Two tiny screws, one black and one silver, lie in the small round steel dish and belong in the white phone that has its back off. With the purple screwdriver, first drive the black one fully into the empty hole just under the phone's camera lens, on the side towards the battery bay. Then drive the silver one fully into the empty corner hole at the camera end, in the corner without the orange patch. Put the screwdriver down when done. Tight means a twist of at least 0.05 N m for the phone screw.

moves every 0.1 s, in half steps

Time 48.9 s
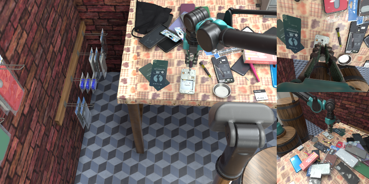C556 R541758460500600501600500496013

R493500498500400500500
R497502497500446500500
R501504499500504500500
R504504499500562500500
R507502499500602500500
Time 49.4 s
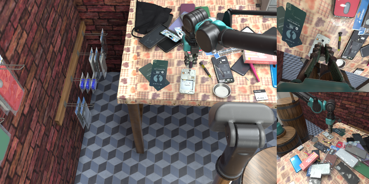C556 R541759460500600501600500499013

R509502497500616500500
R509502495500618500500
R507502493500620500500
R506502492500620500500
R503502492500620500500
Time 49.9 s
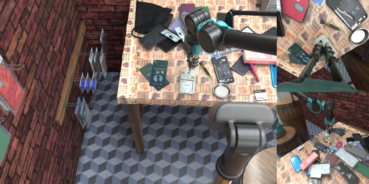C556 R542759459500600500543500410013

R502502490500620500500
R499502490500618500500
R499502490500618500500
R497502491500620500500
R496502493500620500500
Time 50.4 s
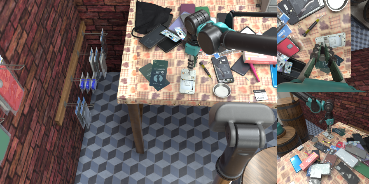C556 R542759457501600500438500422013

R494502494500620500500
R494502494500620500500
R493502496500620500500
R493502498500620500500
R492502500500618500500
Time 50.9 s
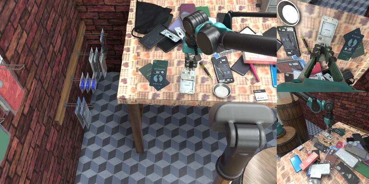C556 R540759456500600499401500511013

R493502501501618501500
R494502503501620501500
R496502504500620500500
R497502506500620500500
R500502506501620501500
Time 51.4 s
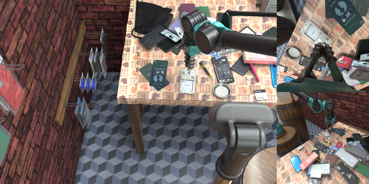C556 R539759458499600500478500598013

R500502506501618501500
R503502506500618500500
R503500506500620500500
R504500504500602500500
R503500500500556500500
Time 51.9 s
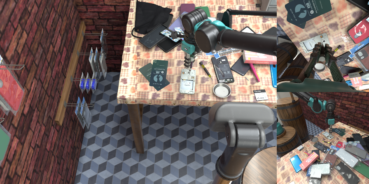C556 R539759459499600500570500572013

hold
hold
hold
R501494499
R500490497499492499500
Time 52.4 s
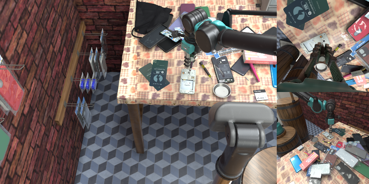C556 R539759459499600500572500570013

R499490496499452499500
R496494493501410499500
R497496491501392501500
R499498490500390500500
R500498492500388500500
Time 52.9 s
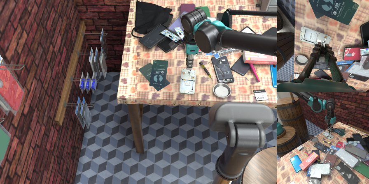C556 R539758458500600500492500600013

R502496490500388500500
R503496492500388500500
R504498493500388500500
R506498494500388500500
R507496496500388500500
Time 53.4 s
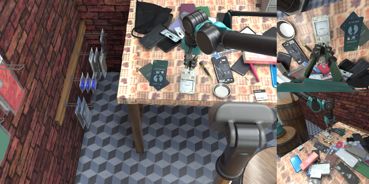C556 R540758456500600500409500541013

R507496496501386499500
R509498497501386499500
R507498499500388500500
R508496500500388500500
R507496502500388500500
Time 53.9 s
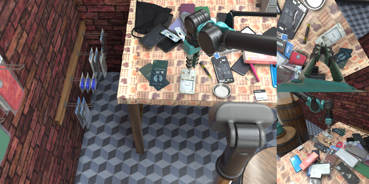C556 R542758456500600500421500439013

R506498503500388500500
R504498504500388500500
R503496506500388500500
R501496507501388499500
R500498506503388500500
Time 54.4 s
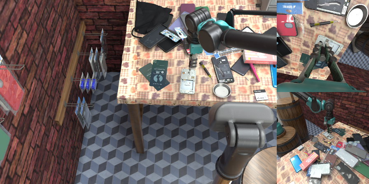C556 R543758458500600500515500401013

R498498504501386501500
R498498504500394500500
R497500503500436500500
R499504499500486500500
R502504496500544500500
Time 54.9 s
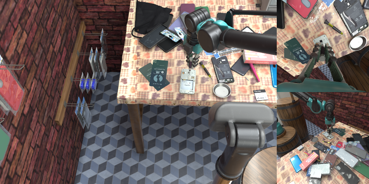C556 R542759459500600500564500423013

R503500492500590500500
R503500492500608500500
R502500490500612500500
R499500490500614500500
R499500490500614500500
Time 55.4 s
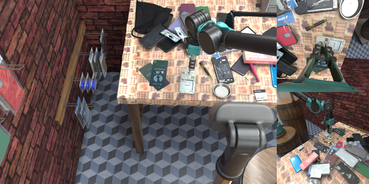C556 R542759457500600500467500405013

R497500491500612500500
R496500493499612501500
R494500494499614501500
R493500496500614500500
R494500497500612500500
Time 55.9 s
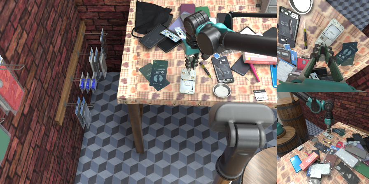C556 R541759456500600500404500473013

R493500498501612501500
R493500501501614501500
R493500501500614500500
R494500503500612500500
R496500504500612500500
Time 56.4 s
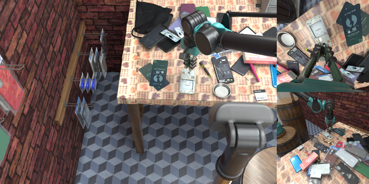C556 R539759457500600500438500578013

R497500506500614500500
R498500504501614501500
R500500506501614501500
R503500506500614500500
R503500506500612500500
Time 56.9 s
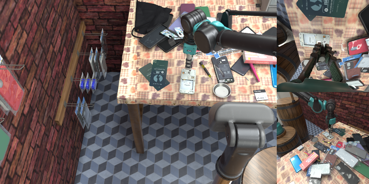C556 R539759459500600500529500596013

R504500504500604500500
R504500502500566500500
R501500499500524500500
hold
hold
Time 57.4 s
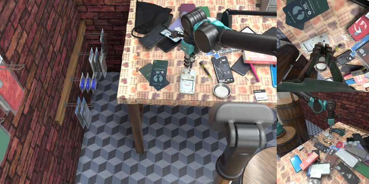C556 R539759459500600500572500569013

R501494499
R500490497500494500500
R499490496500462500500
R497494494500426500500
R499496493500410500500
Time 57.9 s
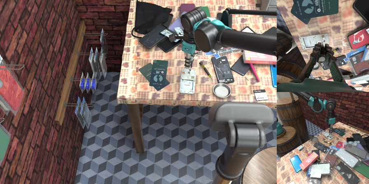C556 R539758459500600500549500587013

R499498493500408500500
R499498493500410500500
R500496492500410500500
R503496492500408500500
R502498493500414500500
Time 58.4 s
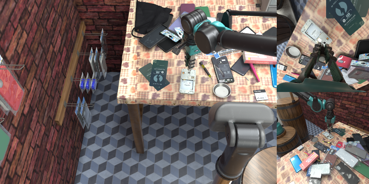C556 R539758457500600500465500594013

R502502496500448500500
R500506497500482500500
R501508499
R501510499500506500500
R500510500500540500500
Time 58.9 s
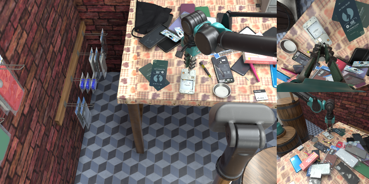C556 R539759457500600500445500584013

R497510503500574500500
R498510504500590500500
R500510506500594500500
R503510506500594500500
R503510506501594501500
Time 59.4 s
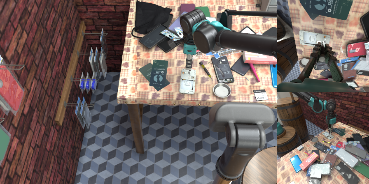C556 R539759459501600500529500596013

R504510504501594501500
R506510503500588500500
R503510500500556500500
R501510499500522500500
hold
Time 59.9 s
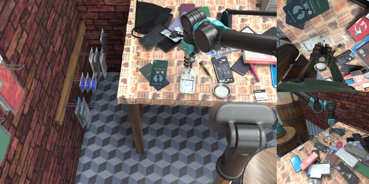C556 R539759459501600500571500570013

hold
R501500499
R500490497500496500500
R499488496500464500500
R499492493500428500500
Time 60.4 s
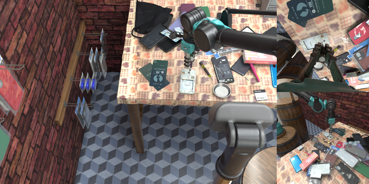C556 R539758459501600499556500583013

R499496493500412500500
R499496493500408500500
R499496493500408500500
R500498492500410500500
R503498492500410500500
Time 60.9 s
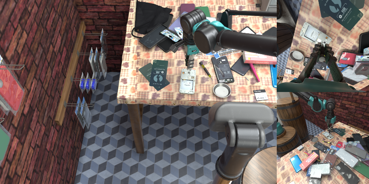C556 R539758457501600500474500596013

R503498492500414500500
R502500496500446500500
R500504497
R501510499
R501510499500506500500
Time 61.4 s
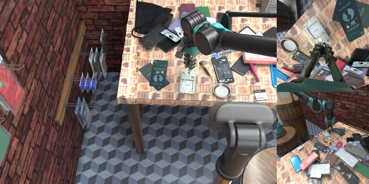C556 R539759457501600501444500583013

R499510501500538500500
R498510504500574500500
R498510504500590500500
R501510504500594503500
R501510504500594503500
